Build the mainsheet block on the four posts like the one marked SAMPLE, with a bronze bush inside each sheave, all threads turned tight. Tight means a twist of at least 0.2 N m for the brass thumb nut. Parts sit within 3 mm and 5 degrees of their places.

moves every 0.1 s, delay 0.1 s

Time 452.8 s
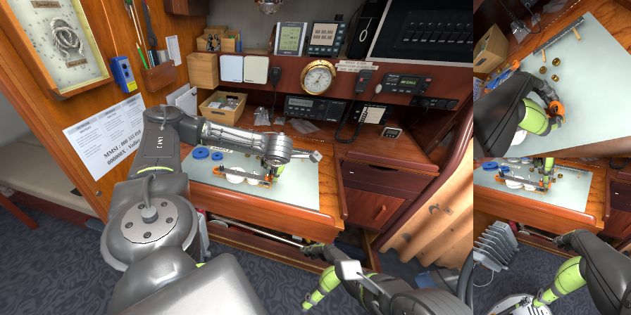C539 R540616292449586505529511595096t515488623i521606624m504606625r487607622l472604602e557626211 L535620371500600500486500401025t515473624i523434625m506433625r490457556l478458551e456558353 E559538

hold
Lt500494499i500503499m500504499
Lt500501500i500501500m500501500
Lt500502500i500498500m500498500
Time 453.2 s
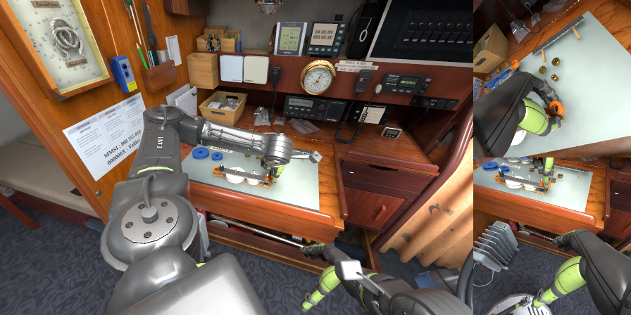C539 R540616292449586505529511595096t515488623i521606624m504606625r487607622l472604602e557626211 L535620371500600500486500401025t515474624i523434625m506433625r490457556l478458551e456558353 E559538

Lt500504500i500495500m500496500
Lt500504500i500493500m500494500r500501502l500501501
Lt500504500r500504504l500500503
Lm500498500r500501505l500501503
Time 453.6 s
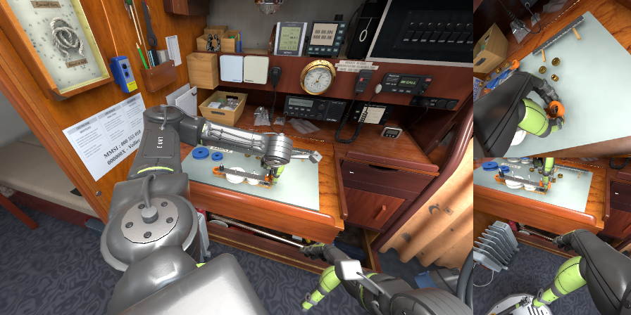C539 R540616292449586505529511595096t515488623i521606624m504606625r487607622l472604602e557626211 L535620371500600500486500401035t515478624i524428625m506428625r490457557l478459552e456558353 E559538

Lr500501503l501502506
Lr500499505
Ll500500503
L500493498l500500502
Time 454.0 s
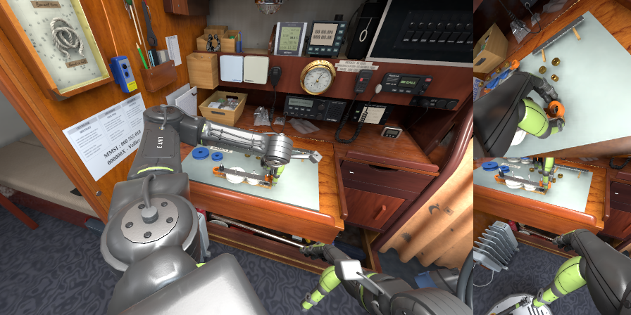C539 R540616292449586505529511595096t515488623i521606624m504606625r487607622l472604602e557626211 L535620371500600500486500401038t515480624i524427625m506427625r490459563l479461558e456558353 E559538

L500484498r500500502
L499477505501501500500
L497472516500503500500r500501501l501500501
L495478530500504500500t500495500i500505500m501504500r500501501
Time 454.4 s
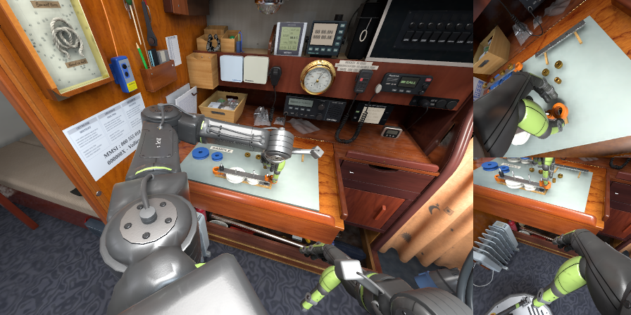C539 R540616292449586505529511595096t515488623i521606624m504606625r487607622l472604602e557626211 L535613373500600500485500401038t515480624i524427625m506427625r490459565l478461559e454557353 E559538

L493493542500506500500
L493509545500507500500t500495500i500505500m500504500
L493521539501506499500t501500500i500501500m499500500
L495526527501506499500t500496499i500502499m500502499r500500499l500500499
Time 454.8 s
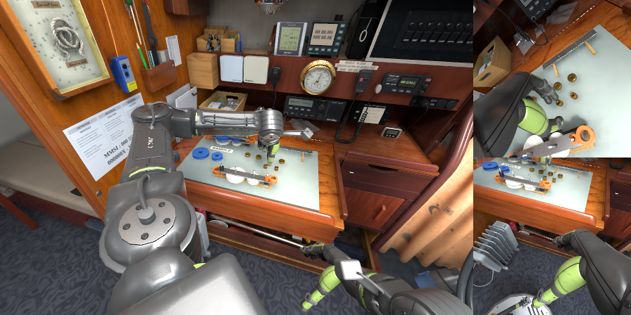C539 R540616292449586505529511595096t515488623i521606624m504606625r487607622l472604602e557626211 L532612390500600500476500403029t515475624i524432625m506431625r490460566l479461560e451557351 E559538

L498524513501506500500t500498500i500502500m500503500r499500500l500501500
L500516504501504500500t500496500i500502500m500502500r500500499
L500506500t501492498i500504499m500503499r500500498l500500498
Lt500501500i500499500m500499500r500500501l500499500
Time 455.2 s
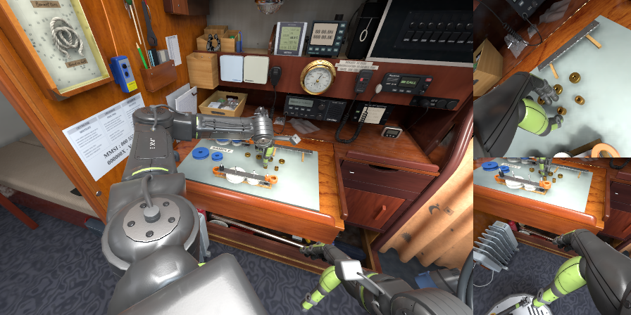C539 R540616292449586505529511595096t515488623i521606624m504606625r487607622l472604602e557626211 L532621396500600500470500405024t515472624i524434625m506433625r490460565l479461560e451558351 E559538

L499499498500500500500t499502501i500499501m500500501r500500501l500500501
Li500498501
L500501499
L500505499
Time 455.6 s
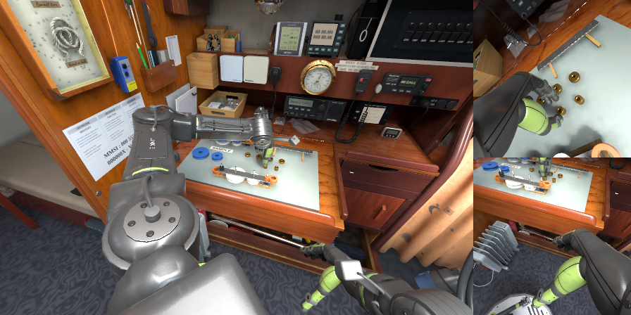C539 R540616292449586505529511595096t515488623i521606624m504606625r487607622l472604602e557626211 L531621396501600500470500405024t515473625i524433626m506433626r490460566l479461560e451558351 E559538

L500508498
L500511498
L500509499
hold
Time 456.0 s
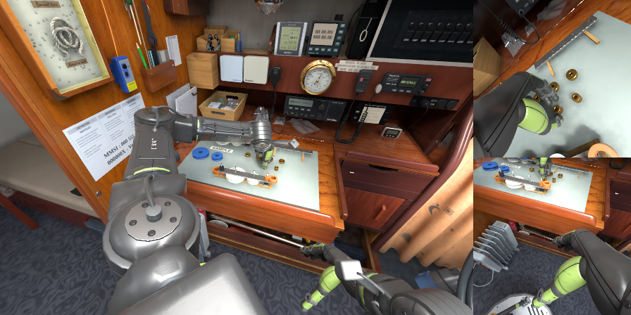C539 R540616292449586505529511595096t515488623i521606624m504606625r487607622l472604602e557626211 L532626396500600500470500405024t515473625i524433625m506433626r490460566l478461560e451559352 E559538

hold
Lt500493500i500505500m500506500
hold
Lt500493500i500505500m500506500
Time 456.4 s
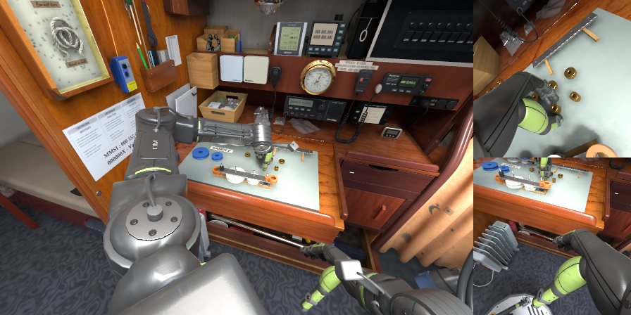C539 R540616292449586505529511595096t515488623i521606624m504606625r487607622l472604602e557626211 L531626396500600500470500405019t515470625i524436626m506436626r490460566l478461560e451559352 E559538

Lt500494500i500505500m500506500
Lt500494500i500505500m500506500
Lt500499499i500506499m500501499
Lt501494498i500502499m500502498l500500499
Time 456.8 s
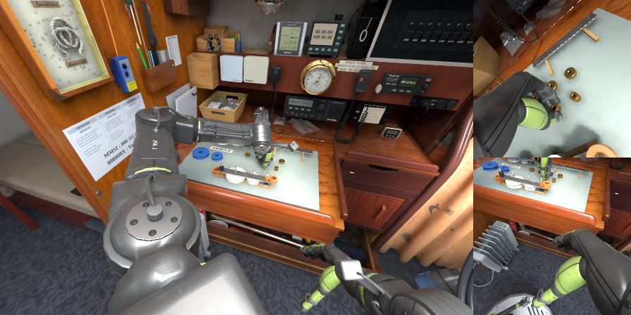C539 R540616292449586505529511595096t515488623i521606624m504606625r487607622l472604602e557626211 L532626396501600500470500405010t515465626i524440626m506441627r490460566l478461560e451559352 E559538

Lt501488496i499503498m500504497r500499498l501499498
Lt502485495i499503498m500506497r500500497l501500497
Lt501489496m500505498l501499497
Lt501491497r500500497
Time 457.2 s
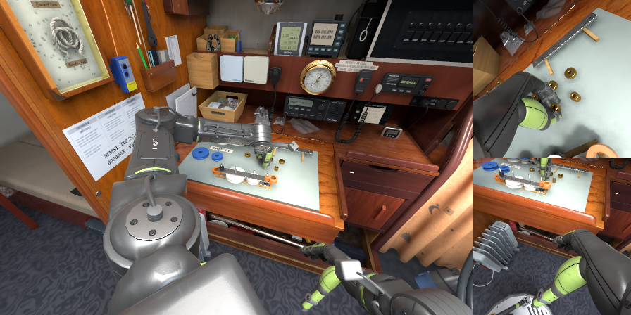C539 R540616292449586505529511595096t515488623i521606624m504606625r487607622l472604602e557626211 L531626396500600500470500405008t516463624i524440625m506441625r490460564l479461558e451559352 E559538

Lt500491497i499506498r500500497l501500498
Ll500500498
Lr500500497l500500498
hold
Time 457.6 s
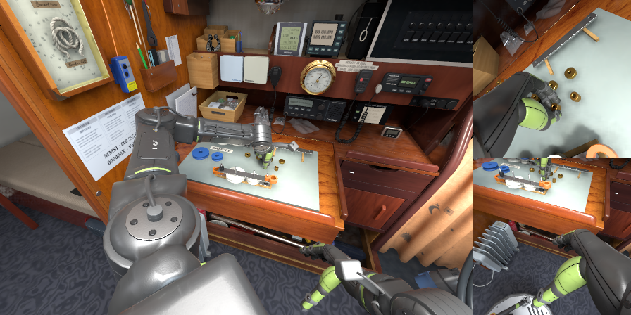C539 R540616292449586505529511595096t515488623i521606624m504606625r487607622l472604602e557626211 L531626396500600500470500405007t516463624i524440625m506441625r490460561l479460555e451559352 E559538

L500497499r500499497l500499498
L500490499
L499482498
L494472496t499491497r500499498l500499498
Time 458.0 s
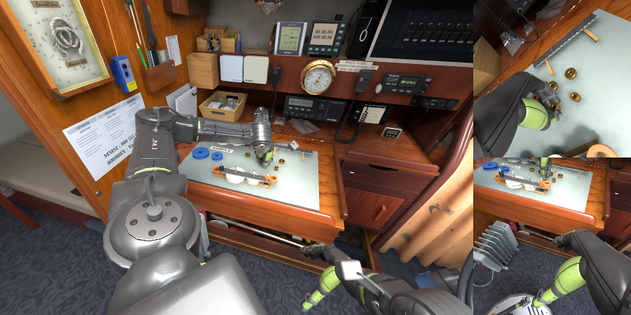C539 R540616292449586505529511595096t515488623i521606624m504606625r487607622l472604602e557626211 L531624396501600500470500405007t516463624i524440625m506441625r490459558l479459553e450559351 E559538

L487465493
L475468488
L466475483r499499499
Re500501501 L460483480t499489497i498506499m500505498r499498499e460500477
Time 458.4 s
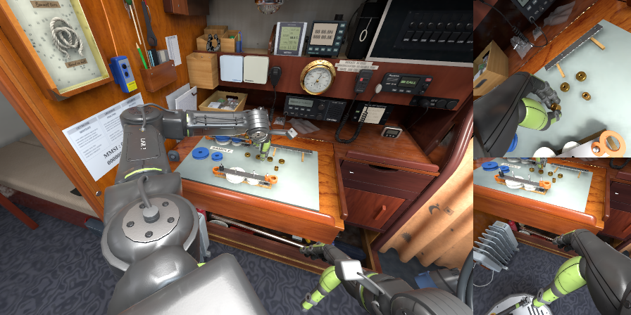C539 R540616292449586505529511595096t515488623i521606624m504606625r487607622l472604602e557626211 L524612392501600501470501405007t516463624i524440625m506441625r490458556l478458551e439556346 E559538

L458491479t500488496i498507498m500506498e460504474
L461498479
L465502482
L475506487t499489497i499506498m499505498
